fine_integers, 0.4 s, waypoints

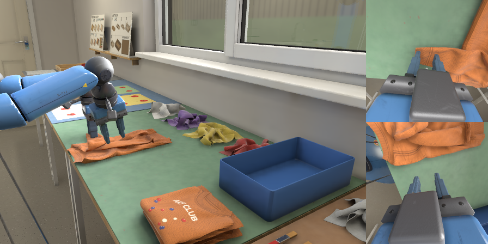R 417 -135 881, 20 24 -95, 98 -3 20, 39. L 426 153 797, 1 1 -100, -9 -100 -1, 34. Base. Camera 140 -965 1209, 51 80 -32, 84 -54 0
41695,-13465,88095,-21752,-21731,-4969,3887,42574,15275,79673,-31303,1449,-76,3411,0,0,0

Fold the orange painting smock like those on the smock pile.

41696,-13444,88077,-21752,-21730,-4968,3887,42588,15119,79377,-31303,1449,-75,2710,16,-15,-2
